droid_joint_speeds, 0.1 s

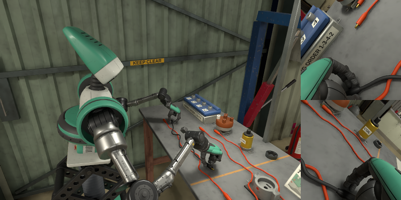R joints 26 56 -20 117 43 -68 27, 524 -266 23, 6 0 -100, 99 15 6, 19, tips 14 20 125, 23 55 126, 7 54 126, -10 41 63, -21 40 57. L joints 44 34 -34 109 30 -94 27, 530 171 20, -14 12 -98, -98 15 16, 18, tips 14 -29 125, 25 -60 126, 7 -64 126, -10 -42 56, -22 -41 51. Torso joints 208. Base. Camera 31 -903 673, 28 88 -39, 95 -31 -3

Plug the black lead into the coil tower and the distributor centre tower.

[0.00, 0.00, 0.00, 0.00, 0.00, 0.00, 0.00, 0.62, 0.004, 0.021, 0.001, 0.000, 0.000, 0.000, 0.000, 0.012, 0.001, 0.000, 0.000, 0.000, 0.000, 0.000, 0.000, 0.00, 0.00, 0.00, 0.00, 0.00, 0.00, 0.00, 0.68, 0.000, 0.000, 0.000, 0.000, 0.000, 0.000, 0.000, 0.000, 0.000, 0.001, 0.005, 0.016, 0.000, 0.000, 0.000, 0.000, 0.000, 0.000, 0.00]
